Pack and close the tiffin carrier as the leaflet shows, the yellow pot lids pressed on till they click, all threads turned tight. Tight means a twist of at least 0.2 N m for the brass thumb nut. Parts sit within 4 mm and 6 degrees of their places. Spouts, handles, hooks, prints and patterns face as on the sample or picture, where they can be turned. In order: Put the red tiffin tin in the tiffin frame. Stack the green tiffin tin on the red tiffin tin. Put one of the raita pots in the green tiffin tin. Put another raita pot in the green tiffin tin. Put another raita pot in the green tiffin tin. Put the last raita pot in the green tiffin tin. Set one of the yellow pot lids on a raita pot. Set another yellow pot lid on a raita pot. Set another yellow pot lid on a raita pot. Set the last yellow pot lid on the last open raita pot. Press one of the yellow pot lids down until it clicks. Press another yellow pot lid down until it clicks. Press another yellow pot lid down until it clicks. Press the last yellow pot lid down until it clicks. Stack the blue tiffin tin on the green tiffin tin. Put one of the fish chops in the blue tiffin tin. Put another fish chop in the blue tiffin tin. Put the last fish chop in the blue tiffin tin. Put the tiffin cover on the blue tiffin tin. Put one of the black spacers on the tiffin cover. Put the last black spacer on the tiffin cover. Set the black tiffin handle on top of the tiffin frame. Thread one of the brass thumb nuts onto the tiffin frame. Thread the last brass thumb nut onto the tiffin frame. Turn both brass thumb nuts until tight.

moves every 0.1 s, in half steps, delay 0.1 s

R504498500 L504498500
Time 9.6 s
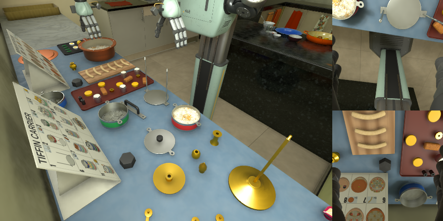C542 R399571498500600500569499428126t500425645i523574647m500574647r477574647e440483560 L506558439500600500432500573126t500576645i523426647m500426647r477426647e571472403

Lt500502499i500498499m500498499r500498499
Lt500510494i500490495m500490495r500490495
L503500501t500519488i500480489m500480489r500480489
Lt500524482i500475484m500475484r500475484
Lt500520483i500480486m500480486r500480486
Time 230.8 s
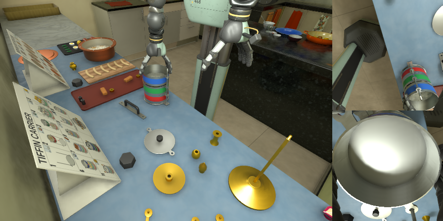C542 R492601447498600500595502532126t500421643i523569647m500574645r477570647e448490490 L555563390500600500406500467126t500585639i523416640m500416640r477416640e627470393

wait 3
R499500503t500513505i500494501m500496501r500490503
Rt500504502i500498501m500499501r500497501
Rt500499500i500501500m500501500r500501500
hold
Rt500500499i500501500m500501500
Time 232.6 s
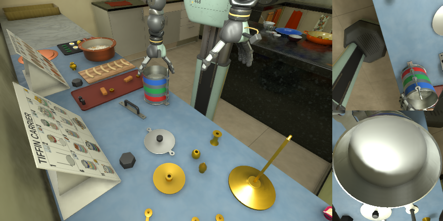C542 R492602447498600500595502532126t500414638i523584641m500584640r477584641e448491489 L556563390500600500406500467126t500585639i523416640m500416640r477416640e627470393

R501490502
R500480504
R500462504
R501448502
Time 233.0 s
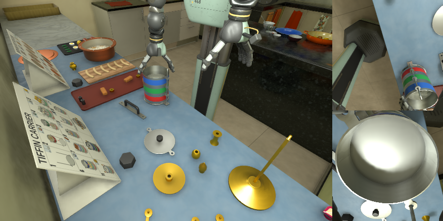C542 R492599447498600500595502532126t500414639i523584641m500584640r477584641e448490490 L556563390500600500406500467126t500586639i523416640m500416640r477416640e627470393

R501452502e505466513
R499466503
R501488502
R501508502
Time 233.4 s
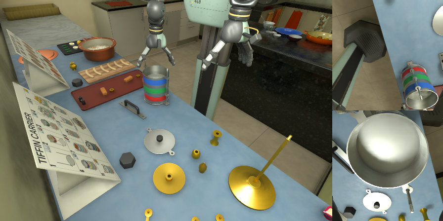C542 R492591447498600500595502532126t500414639i523584641m500584640r477584641e449483493 L556563390500600500406500467126t500585639i523416640m500416640r477416640e627470393

R499510503
hold
hold
hold
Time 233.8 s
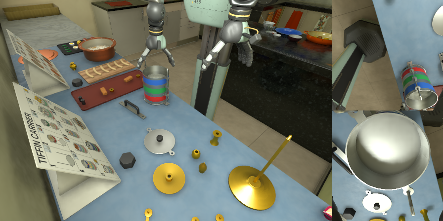C542 R492592447498600500595502532126t500414639i523584641m500584640r477584641e448484493 L555563390500600500406500467126t500586639i523416640m500416640r477416640e627470394

hold
Rm500499500
Rt500501501i500503499m500498501r500503499
Rt500505503i500507497m500495503r500509495
Rt500508505i500511494m500492505r500511494
Rt500509505i500513492m500492505r500513492
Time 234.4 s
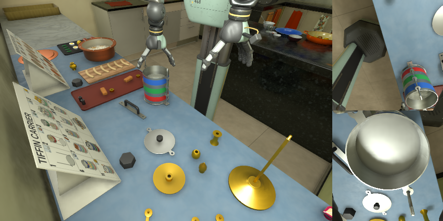C542 R492592447498600500595502532126t500415640i523587640m500583641r477587640e448484493 L556563390500600500406500467126t500585639i523416640m500416640r477416640e627470393

Rt500507504m500494504
Ri500507495m500496502r500507495
Ri500505496r500504497
hold
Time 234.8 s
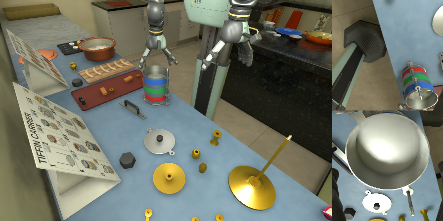C542 R492592447498600500595502532126t500423644i523599632m500575646r477600631e448484493 L556563390500600500406500467126t500585639i523416640m500416640r477416640e627470393

R501496502t500502500m500498500
R498486505t500505500m500495500
R494474510t500508500m500492500
R480466522499494498500t500511500m500490500
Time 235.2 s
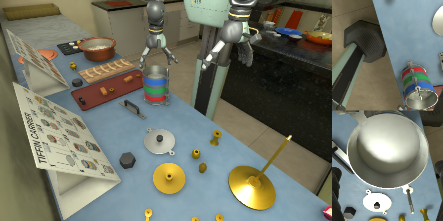C542 R492590447498600500595502532125t500427645i523603629m500570647r477602630e448483493 L556563390500600500406500467126t500585639i523416640m500416640r477416640e627470393

R462464536498488496500t500511500m500489500
R443476555497484495500t500509500m500489500
R429492567494480494500t500507500m500489500e453506611
R421510574494476494500t500506500m500489500e455522619
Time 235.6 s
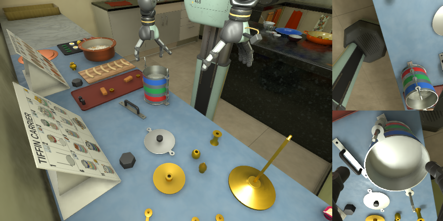C542 R482585456501600498591500541101t500439645i523603629m500557647r477602630e442481507 L556563390500600500406500467126t500586639i523416640m500416640r477416640e627470393

R424522574494476494500t500506500m500489500e462536620
R428532572494476494500t500507499m500496500e466560620
R429538567494476494500t500508499m500495500e476570612
R433546565494476494500t500508499m500496500e487576607
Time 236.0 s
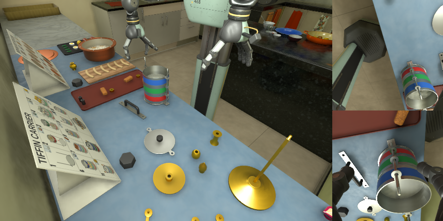C542 R466590471507600494582498557084t500446645i523603629m500547647r477602630e433489535 L555563390500600500406500467126t500585639i523416640m500416640r477416640e627470394

R434554563494476497500t500506500m500499500e497570597
R439562560494476497500t500501501i500499501m500493500e504566584
R445570554494476497500t500498500i500499500m500499500e507556569
R453578548494476497500t500501500e507550548
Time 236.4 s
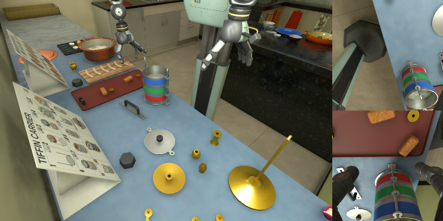C542 R451603484513599491570498571075t500451645i523603629m500543647r477602630e432505557 L555563390500600500406500467126t500586639i523416640m500416640r477416640e627470393

R462578536492478498500t500504500
R476572524495484498500m500495500
R487558514496492500500t500509500i500501499m500486499r500498502
R497540506498496501500t500502500i500505496m500501500r500501499
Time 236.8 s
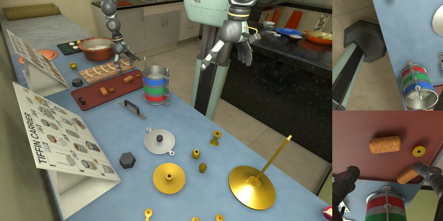C542 R444620491517598489559499580071t500453645i523598633m500541647r477602630e434513564 L555563390500600500406500467126t500585639i523416640m500416640r477416640e627470393

R502522504
R503510501i500506494
R503502501i500504497r500502498
hold
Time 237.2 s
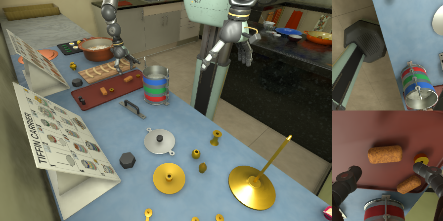C542 R443625491517598488559500581070t500455645i523601631m500543647r477601631e433515563 L555563390500600500406500467126t500585639i523416640m500416640r477416640e627470393

hold
Ri500501499
Rr500503497
R504496500
R504496498
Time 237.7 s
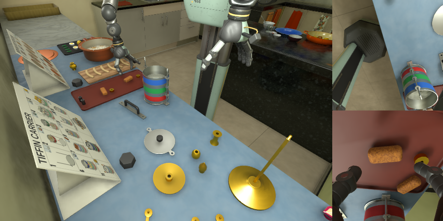C542 R443625491517598488559500581071t500455645i523603629m500543647r477601631e433515563 L555563390500600500406500467126t500585639i523416640m500416640r477416640e627470393

hold
hold
hold
R503512501
R500526500
